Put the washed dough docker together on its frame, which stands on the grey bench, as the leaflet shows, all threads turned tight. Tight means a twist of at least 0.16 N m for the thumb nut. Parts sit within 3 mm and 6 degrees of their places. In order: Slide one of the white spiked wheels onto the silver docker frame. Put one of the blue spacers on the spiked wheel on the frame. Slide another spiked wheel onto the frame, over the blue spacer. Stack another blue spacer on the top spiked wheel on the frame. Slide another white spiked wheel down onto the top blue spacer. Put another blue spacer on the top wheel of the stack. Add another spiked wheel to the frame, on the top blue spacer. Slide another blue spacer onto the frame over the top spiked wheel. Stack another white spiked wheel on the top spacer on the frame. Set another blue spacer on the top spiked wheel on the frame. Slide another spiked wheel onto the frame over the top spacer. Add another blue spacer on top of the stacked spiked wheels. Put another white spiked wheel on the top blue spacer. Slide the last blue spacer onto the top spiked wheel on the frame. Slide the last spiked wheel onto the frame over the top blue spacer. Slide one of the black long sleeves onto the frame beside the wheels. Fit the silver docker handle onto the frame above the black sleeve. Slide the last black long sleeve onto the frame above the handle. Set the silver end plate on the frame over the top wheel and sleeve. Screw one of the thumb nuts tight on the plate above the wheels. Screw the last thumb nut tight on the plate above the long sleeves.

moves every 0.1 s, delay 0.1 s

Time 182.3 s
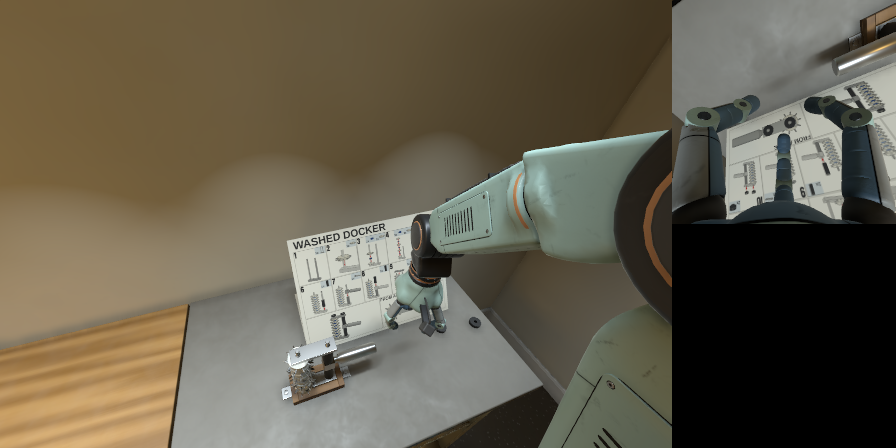C539 R543633329498600501417498556054t500462647i530517647m471517647e545512264

R535513510500485499500t500503499i498499499m502499499
R536513510500485499500t500507499i496498499m503498499
R536513511501485499500t500502501i505503501m495503501
R535513511501485499500i504502501
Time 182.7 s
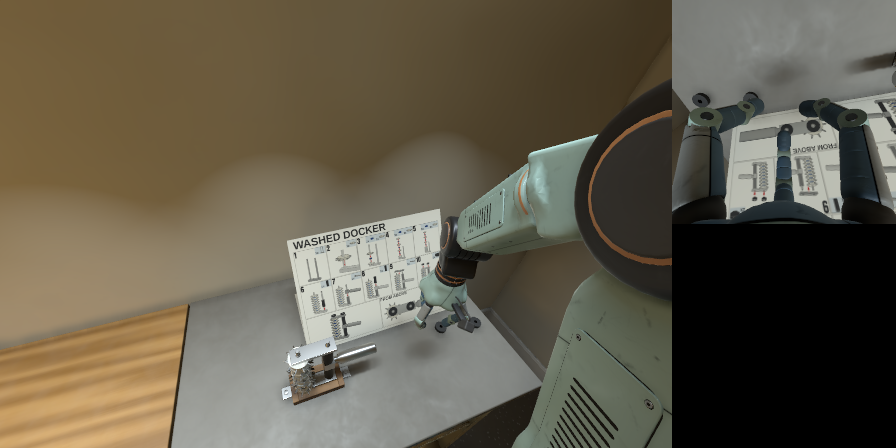C539 R558639333498600500407498535043t500467645i524514645m476514645e548515273

R536513510500485499500
R536514510500485499500m498501501
R536514511500484499500
R535514511500485499500
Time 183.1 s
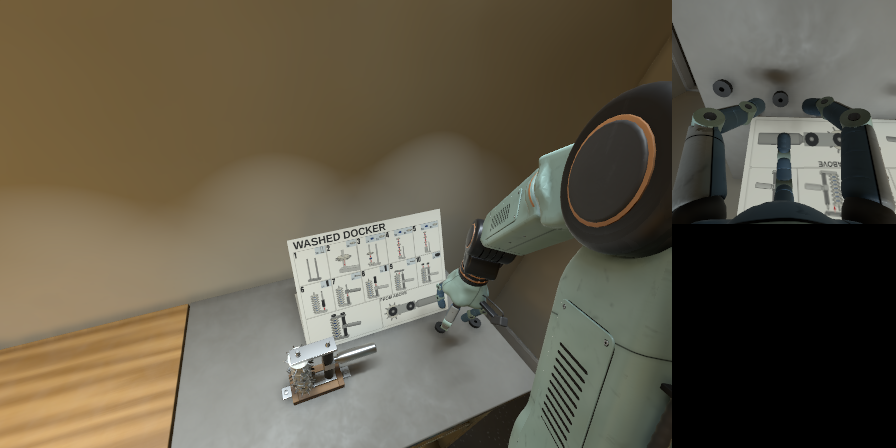C539 R574645338499600500401499514049t500467646i528516646m472516646e554518283

R535515510500485499500
R531515509501487499500
R528515508501488499500
R522516506500490499500
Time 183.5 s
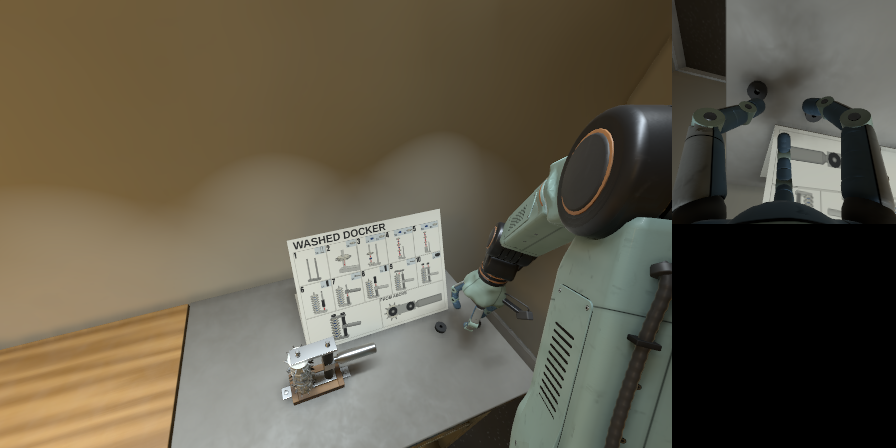C539 R589651342499600500400499492049t500467646i528516646m472516647e562524291

R517516505500493499500
R510515503500496499500
R505512501
R501507500
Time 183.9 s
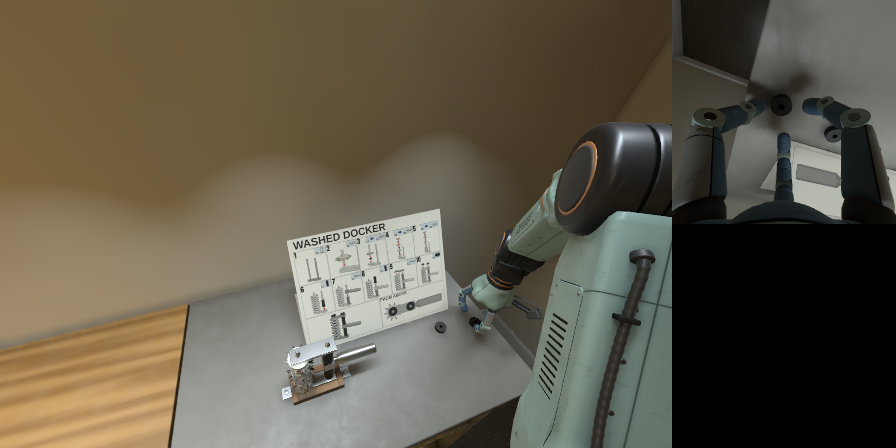C539 R597659344500600500402500480049t500467646i528516646m472516647e567529298

hold
hold
hold
hold
R501506499500511500500t500511500i490495500m510494500
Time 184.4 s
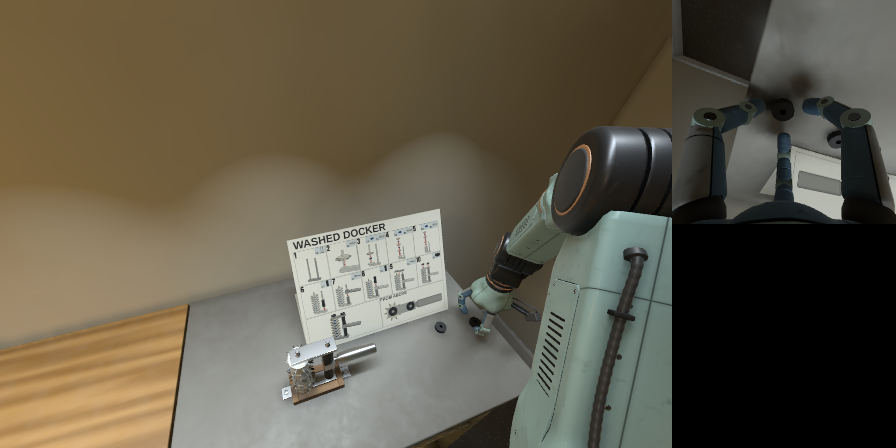C539 R597660344500600500402500480049t500467646i528516646m472516647e568530298

R502512498500520500500t500512500
R501510499500515500500t500512500i490494500m511494500
R500505500t500512500i490494500m511494500
Rt500502499i498498499m504498498
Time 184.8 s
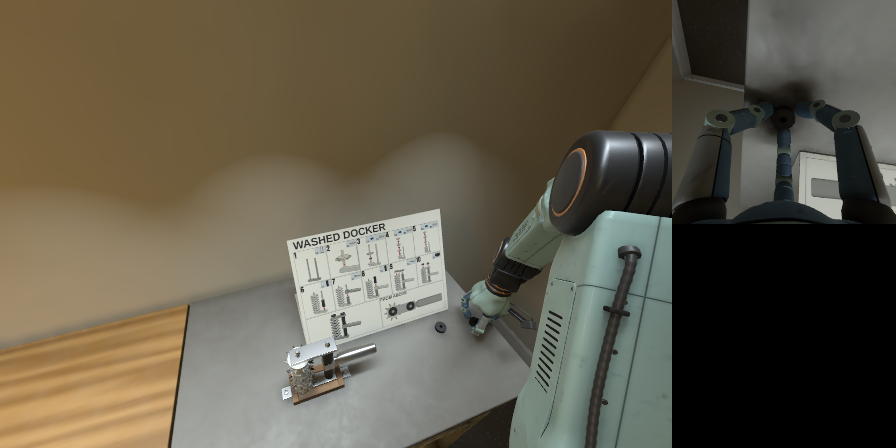C539 R597663344500600500400500499029t500478647i519512646m480511647e569531300

Rt500506497i492495496m509495495
Rt500512493i485491491m516490490
R500499500t500516492i481489489m519488488
R499493500i482490489
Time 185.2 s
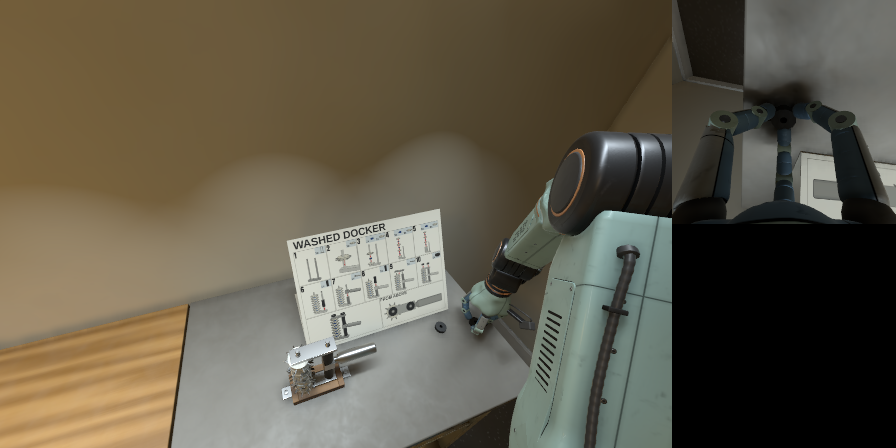C539 R597664344500600500400500500024t500480646i517510646m483510646e569531300

R497486499500498500500t500514493
R487479495500492500500i483490490m518489490
R475474491500486500500
R465474488500480500500
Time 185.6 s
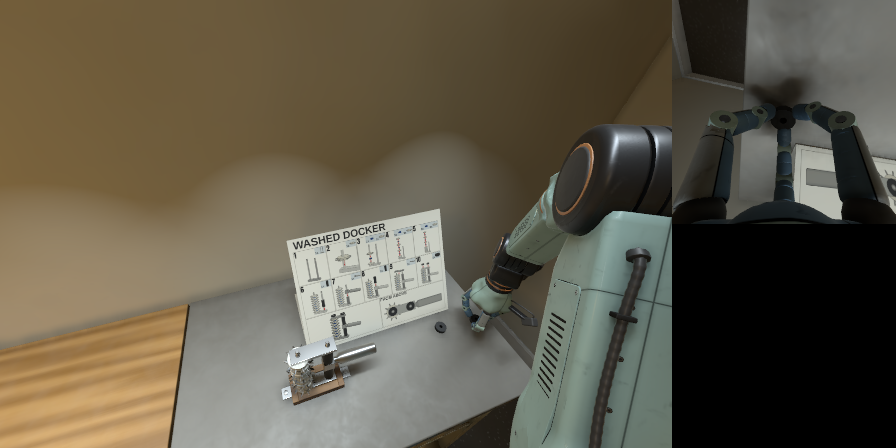C539 R595658343500600500400500495023t500480646i516510645m483510646e566528296

R458476486500477501500
R455478485500475501500
R455480484499474501500
R454480484499474500500t500515493m517488490
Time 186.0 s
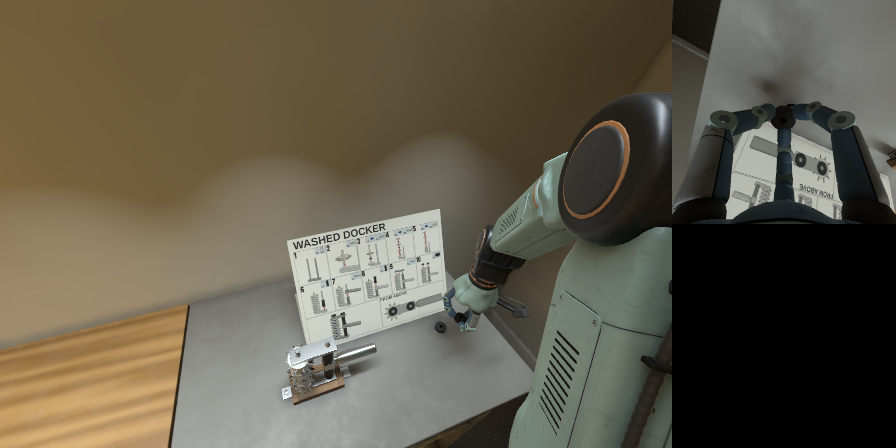C539 R578648337500600501407501463023t500480646i516510645m483510646e555519284

R454481484500474501500
R453481484500473501500
R454481485499474501500
R454481485499474501500
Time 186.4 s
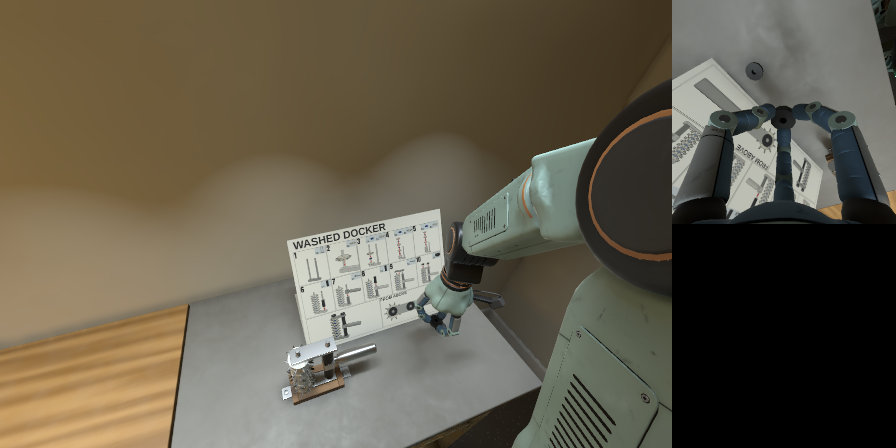C539 R558639330501600501429501430023t500480646i516510645m483510646e547514271

R453480484500473501500
R453480484500474501500
R454481484499474501500
R453481485499474501500
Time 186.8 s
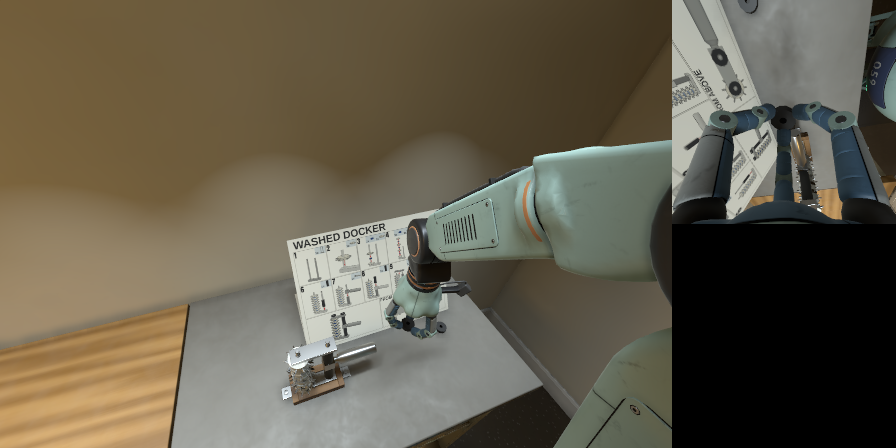C539 R535630323501600501465501406023t500481646i516510645m483510646e545511256

R453481485499474501500
R453481485499474501500
R453481485500474501500
R452482485500474501500
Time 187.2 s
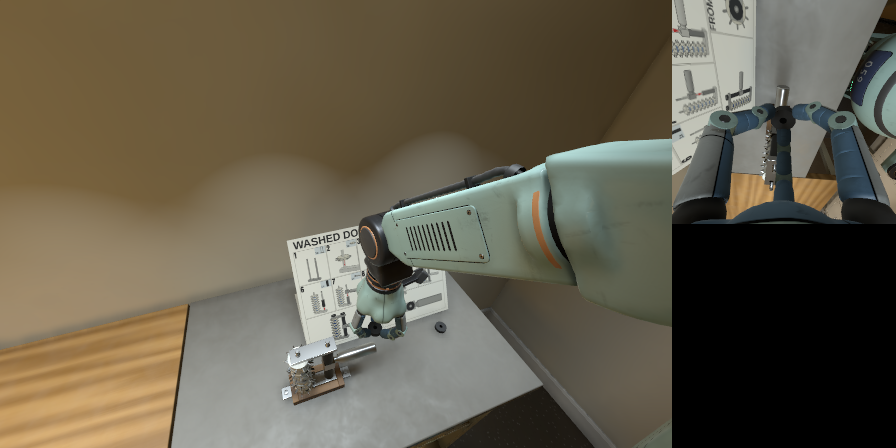C539 R518623317501600500499500400023t500481646i516510645m483510646e547510252

R452483485499474501500
R453485486499475501500
R456487487499477501500
R462490489499481501500
